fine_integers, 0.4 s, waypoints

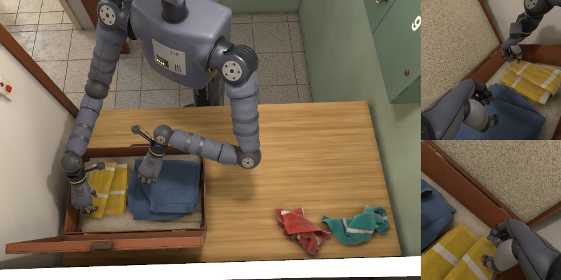R 636 -109 87, 2 4 -100, 81 58 3, 34, tips 15 23 124, 21 71 125, 4 72 125, -13 72 122, -27 74 109. L 439 30 147, 7 -17 -98, -100 -8 -5, 27, tips 15 -26 124, 21 -68 125, 4 -68 125, -13 -68 122, -27 -69 109. Base. Camera 605 437 1402, -30 -18 -94, -48 88 -2
63606,-10892,8732,-14341,-27915,-625,3371,1478,2258,12448,2100,7102,12530,427,7157,12544,-1268,7205,12202,-2715,7390,10914,43922,2982,14720,22384,-20750,2518,2700,1488,-2580,12414,2082,-6773,12538,376,-6788,12528,-1256,-6779,12192,-2741,-6938,10888,0,0,0

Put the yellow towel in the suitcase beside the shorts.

64493,-10587,3964,-14891,-27720,-239,3385,1490,2221,12450,2097,7115,12528,430,7175,12542,-1265,7217,12199,-2705,7415,10912,43934,2987,14695,22384,-20749,2516,2709,1503,-2589,12415,2134,-6832,12530,380,-6776,12526,-1224,-6828,12207,-2736,-6944,10885,0,0,0
